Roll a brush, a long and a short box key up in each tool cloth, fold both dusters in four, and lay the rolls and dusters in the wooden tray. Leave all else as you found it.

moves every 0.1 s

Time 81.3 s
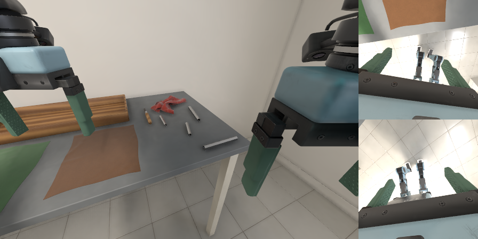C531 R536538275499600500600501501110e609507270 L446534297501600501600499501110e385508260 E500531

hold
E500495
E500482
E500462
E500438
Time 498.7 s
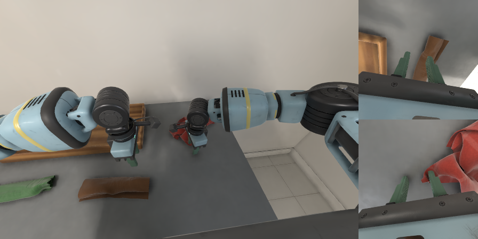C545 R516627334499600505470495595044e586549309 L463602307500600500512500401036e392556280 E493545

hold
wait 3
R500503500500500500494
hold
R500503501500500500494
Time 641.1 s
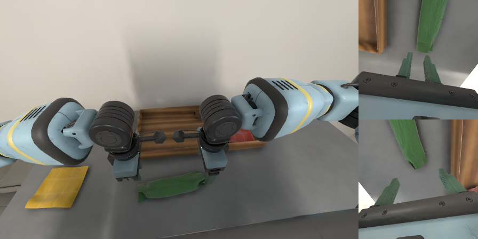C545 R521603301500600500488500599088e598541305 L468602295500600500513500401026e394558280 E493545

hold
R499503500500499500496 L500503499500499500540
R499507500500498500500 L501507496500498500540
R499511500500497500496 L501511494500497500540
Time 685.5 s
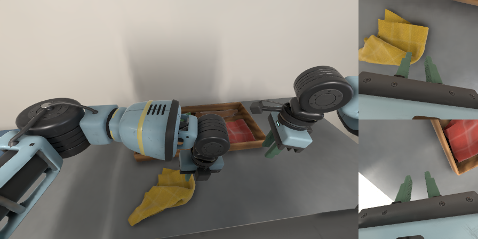C545 R568591308500600500525500597029e636540272 L511610296489599499599511510030e440551295 E493545

R486502500500517500500 L488490501500504498500e485491500
R483503500500517500500 L484491501500505498500
R480503499500518500500 L480493501500506499500
R478504499500518500500e486495518 L478496500500506499500
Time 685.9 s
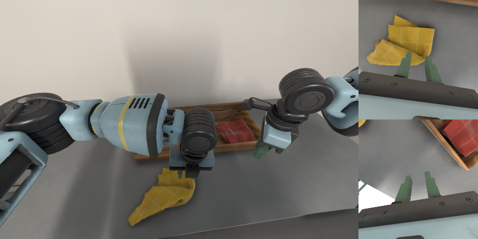C545 R561592308500600500549500587029e632540278 L504607296492600500600508502030e432548295 E493545

R477504499500517501500 L478496501500506498500
R477504499500517501500 L478495501499506498500
R477504499500518500500 L477495501499506499500
R478504499500518500500 L477495501500506499500
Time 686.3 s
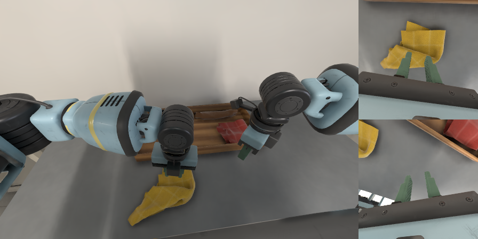C545 R550594307500600500571500571029e625539286 L494605296494600500600506493030e421547293 E493545

R478504499499517500500 L477496501500506499500
R478504500499517500500 L477496501500506499500
R477503500500517500500 L477495501500506498500
R477504499500517500500 L477495500499506498500
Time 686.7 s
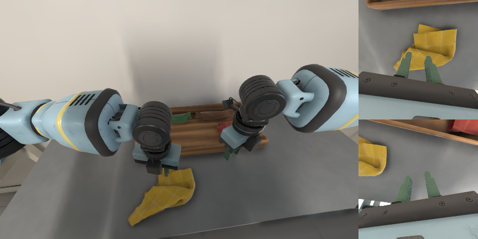C545 R540596307500600500587500550029e616539294 L484603296497600501599503484030e409547290 E493545

R477504499500518500500e480497515 L477496500499506499500
R478504499500518500500 L478496501500506499500e476495489
R478504499500517501500 L478496501500506499500
R477505499500517501500 L477497502500506499500
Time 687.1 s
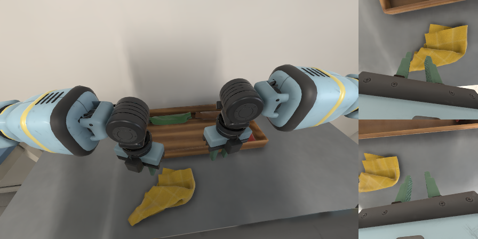C545 R530597307500600500597500525029e607538300 L474601297499600500597501475030e399545285 E493545

R477507499500517499500 L477499502499506498500
R475507499500517499500 L476499503499506499500
R473509500499517499500 L476501504500506499500
R473510500499517499500 L476503505500506499500
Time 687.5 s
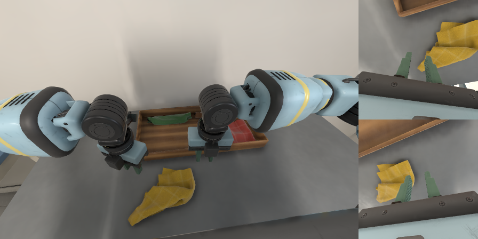C545 R519601306501600499600499499029e596539306 L464600298501600500594499466030e389546278 E493545

R473511499500517499500 L476503505499507499500
R473511498500517498500 L476503505499507500500
R473511499499518498500 L476503505500506500500
R472510499499518499500e470503507 L476503505500506499500
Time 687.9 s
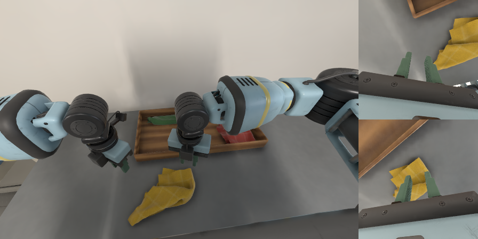C545 R507606306504600498596496472029e582542310 L453602300502600499590498456030e381547271 E493545

R472511499500517499500 L476503505499506499500
R473511499500517499500 L476503505499506499500e486498484
R473510499499517499500 L476503506500506499500
R473510499499517499500 L476503506500506500500
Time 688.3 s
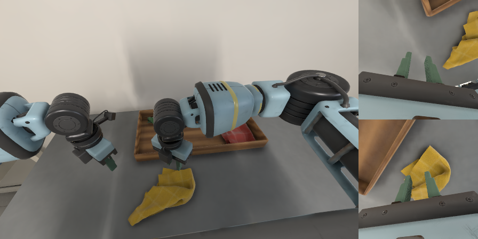C545 R495611305505600496585494448029e569544312 L442603302504600498585496448030e374547264 E493545

R473512499499517499500 L476504505499506500500
R474511499500516499500 L477503504500506499500
R478508499500513499500 L481503504500505499500
R484506499500510499500 L486502503500503500500
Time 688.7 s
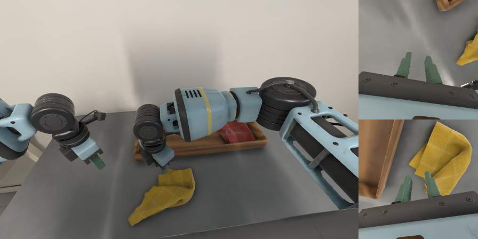C545 R484615305506600494571492430029e557548311 L432605304504600497580495441030e370548258 E493545

R492503500 L493501501500502500500
R498501500500501500500
hold
hold
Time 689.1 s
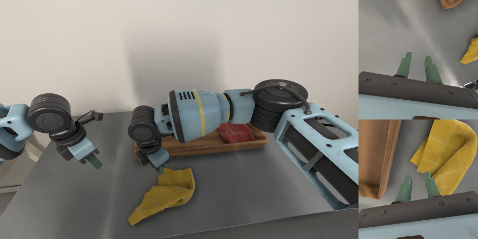C545 R482616304506600494567491426029e555549311 L430605304504600497579494439030e369548256 E493545

R501502500500499500496
R501505500500498501500
R502509499501497501500
R502512498501496501500
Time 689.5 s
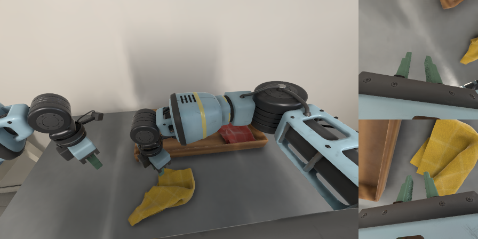C545 R482619304505600495570492429025e555550311 L430605304504600497579495439030e369548257 E493545

R502513498500496501500
R502513498500496500500
R501513499501497500500
R500513499e498503500
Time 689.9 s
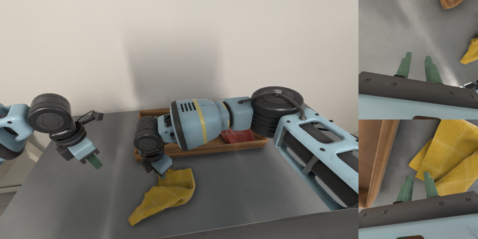C545 R483625303505600495573493432025e556553311 L430605304504600497579495439030e369548257 E493545

R500510500
R500506500
R500504500
hold
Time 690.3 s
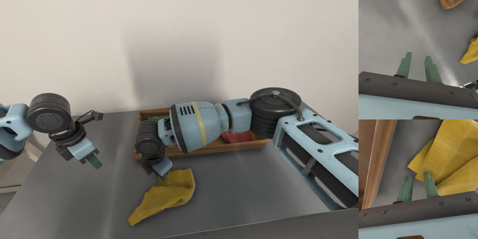C545 R483627303505600495573493432025e555554311 L430605304504600497579495439030e369548256 E493545

hold
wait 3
R500502500
R500503500
R500504500
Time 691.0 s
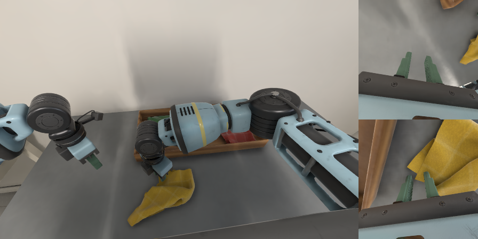C545 R483628303505600495573493432025e555554311 L430605304504600497579495439030e369548257 E493545

R500504500
L500500501
hold
hold
R500503500
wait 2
R500503500500500501494
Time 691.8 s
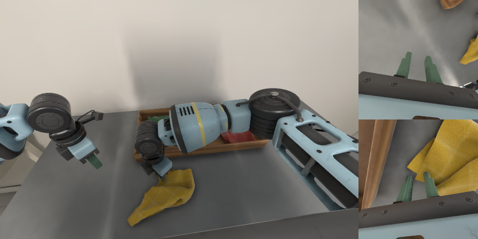C545 R483628303505600495573493432025e555555311 L430605304504600497579495439030e369548257 E493545

hold
R500503500501500500494
L500500500
R500503501501500500495
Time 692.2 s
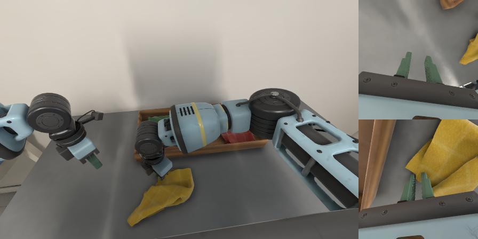C545 R483627303505600495573493432014e555554311 L430605304504600497579495439030e369548257 E493545

hold
R500504501500500501497
hold
R500503501500500500497
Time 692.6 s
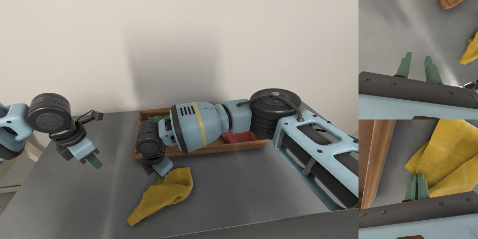C545 R483627303505600495573493433002e555555311 L431605304504600497579495439030e369548257 E493545

hold
hold
R500503501501500500504
hold
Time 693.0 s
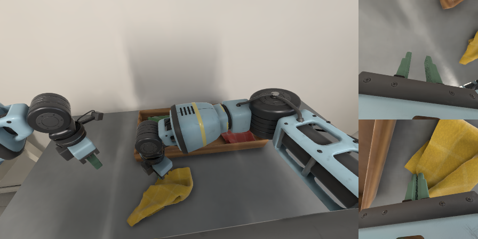C545 R483627303505600495573493433002e555555311 L431605304504600497579495439030e369548257 E493545

hold
hold
hold
R500504501
hold
R500503501
hold
hold
hold
hold
hold
R500504501
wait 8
R501498500501498501500 L501500501500500500504
R503492499501496501500 L504500501
R506484498501493501500 L508500502
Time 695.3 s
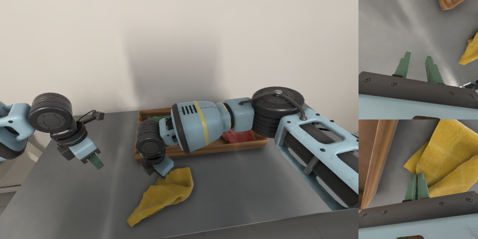C545 R484625303504600496576494436002e557554311 L432604304504600497579495439034e370548257 E493545

R510480498501491501500 L511500501
R512483498502488501500 L512501501
R513489499502485501500 L512501501
R514492498501484500500 L512501502
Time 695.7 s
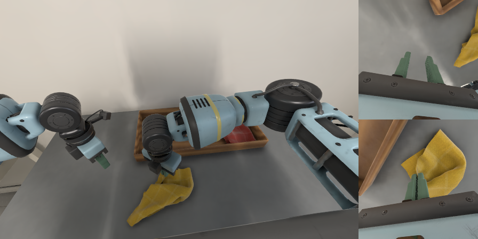C545 R489618302503600499588497452002e562549312 L437605305504600497579495439034e372549261 E493545

R515492499501484500500 L513501502e509497511
R516493499502483501500 L514501502
R516493498502483501500e517490500 L515501501
R516493498501484500500e515490499 L515501501
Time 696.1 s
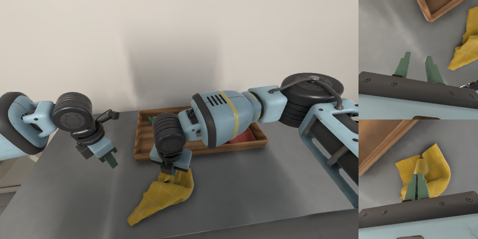C545 R496615301502600503597499476002e569545312 L443605305504600497579495439034e376548265 E493545

R515493499501484500500 L514501502
R515493499501484501500 L514501502
R516494499502484501500 L515502501
R516493499502484500500 L515500502
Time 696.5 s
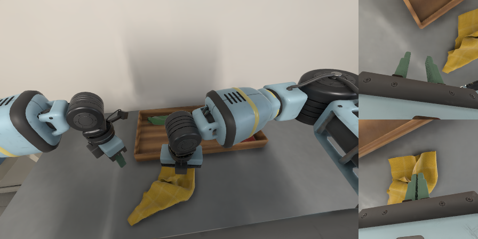C545 R503612301500600505600500500002e577543311 L450606307504600497579495439034e380549270 E493545

R516493498501484500500 L514501502
R515495499501484500500 L514502502
R515496500502484501500 L515503501
R514498501502484501500e519495495 L516503501
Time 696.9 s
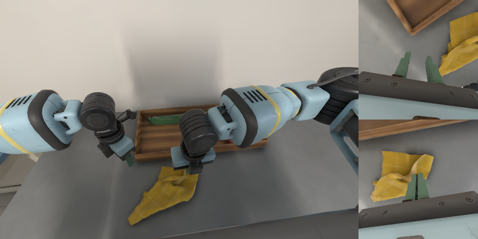C545 R510610301498600507597501524002e585541309 L456607307504600497579495439034e385550274 E493545

R513499501501484501500e518495495 L517504501
R513500501501483501500 L517505502
R513502501501483501500 L517506502
R513501502502484501500 L517504501
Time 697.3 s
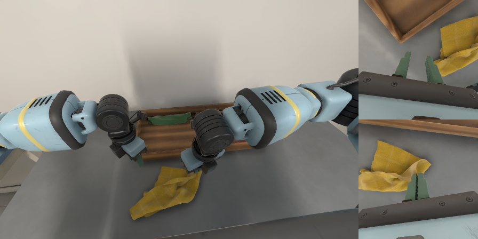C545 R516610302494600508588501548002e593540307 L464609308504600497579495439034e391551279 E493545

R513502502502484501500 L517505501
R513502502501484501500 L517505502
R513502501501484501500 L517505502e515500509
R513501501502484502500 L517505501
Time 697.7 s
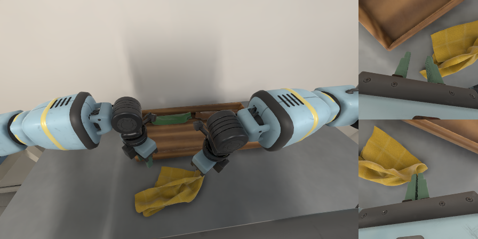C545 R521611302490599508573502568002e601541303 L471611309504600497579495439034e397552283 E493545

R513501502502484502500 L516505501
R513502501501484501500 L516506501
R513502501501484501500e516498490 L517505501
R513502501502484501500 L517505501
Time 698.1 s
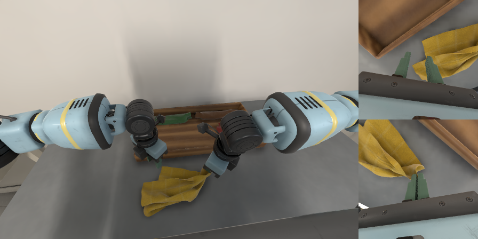C545 R527611303486599507554501584002e610541299 L479613310504600497579495439034e403554286 E493545

R513501502502484501500 L516505501
R510501501501487501500 L513504502
R507501501501491500500 L510503501
R504500501501495500500 L505502501
